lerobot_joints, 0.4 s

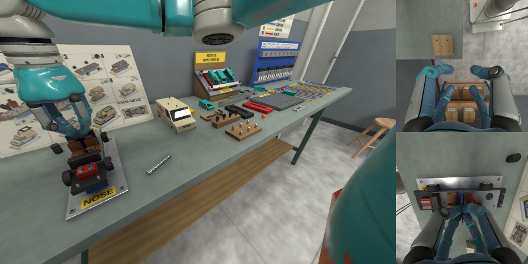R joints 78 20 -66 76 76 -92 121, 487 -19 105, 4 1 -100, 61 -79 2, 2, tips 0 -7 123, 8 0 123, 0 9 123, -7 0 123. L joints 116 81 -106 127 -69 74 -80, 353 279 239, 0 0 -100, -78 -62 -1, 44, tips 0 29 123, 29 0 123, 0 -28 123, -29 0 123. Torso joints 486. Base. Head -41 32. Camera 144 -58 251, 65 -55 -53, -65 -76 0
{"right_j1.pos": 78.2, "right_j2.pos": 19.6, "right_j3.pos": -66.1, "right_j4.pos": 76.1, "right_j5.pos": 75.8, "right_j6.pos": -91.7, "right_j7.pos": 121.5, "right_grip.pos": 2, "right_thumb_x.pos": 0.0, "right_thumb_y.pos": -6.6, "right_thumb_z.pos": 123.3, "right_index_x.pos": 8.5, "right_index_y.pos": 0.0, "right_index_z.pos": 123.5, "right_middle_x.pos": 0.0, "right_middle_y.pos": 9.0, "right_middle_z.pos": 122.6, "right_ring_x.pos": -6.9, "right_ring_y.pos": 0.0, "right_ring_z.pos": 123.3, "left_j1.pos": 116.5, "left_j2.pos": 81.0, "left_j3.pos": -105.5, "left_j4.pos": 127.4, "left_j5.pos": -68.6, "left_j6.pos": 74.4, "left_j7.pos": -80.2, "left_grip.pos": 35, "left_thumb_x.pos": 0.0, "left_thumb_y.pos": 28.8, "left_thumb_z.pos": 123.1, "left_index_x.pos": 28.8, "left_index_y.pos": 0.0, "left_index_z.pos": 123.0, "left_middle_x.pos": 0.0, "left_middle_y.pos": -28.4, "left_middle_z.pos": 123.0, "left_ring_x.pos": -28.7, "left_ring_y.pos": 0.0, "left_ring_z.pos": 123.2, "t1.pos": 485.7, "forward.pos": 0.0, "left.pos": 0.0, "turn_left.pos": 0.0, "pan.pos": -40.5, "tilt.pos": 31.9}

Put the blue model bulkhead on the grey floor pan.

{"right_j1.pos": 78.6, "right_j2.pos": 19.6, "right_j3.pos": -65.8, "right_j4.pos": 75.7, "right_j5.pos": 76.1, "right_j6.pos": -91.9, "right_j7.pos": 121.1, "right_grip.pos": 11, "right_thumb_x.pos": 0.0, "right_thumb_y.pos": -13.3, "right_thumb_z.pos": 122.3, "right_index_x.pos": 14.4, "right_index_y.pos": 0.0, "right_index_z.pos": 122.5, "right_middle_x.pos": 0.0, "right_middle_y.pos": 15.8, "right_middle_z.pos": 122.2, "right_ring_x.pos": -13.3, "right_ring_y.pos": 0.0, "right_ring_z.pos": 122.4, "left_j1.pos": 116.5, "left_j2.pos": 81.0, "left_j3.pos": -105.5, "left_j4.pos": 127.4, "left_j5.pos": -68.6, "left_j6.pos": 74.4, "left_j7.pos": -80.2, "left_grip.pos": 35, "left_thumb_x.pos": 0.0, "left_thumb_y.pos": 28.9, "left_thumb_z.pos": 123.1, "left_index_x.pos": 29.2, "left_index_y.pos": 0.0, "left_index_z.pos": 123.4, "left_middle_x.pos": 0.0, "left_middle_y.pos": -29.4, "left_middle_z.pos": 123.5, "left_ring_x.pos": -29.2, "left_ring_y.pos": 0.0, "left_ring_z.pos": 123.4, "t1.pos": 485.7, "forward.pos": 0.0, "left.pos": 0.0, "turn_left.pos": 0.0, "pan.pos": -40.5, "tilt.pos": 31.9}
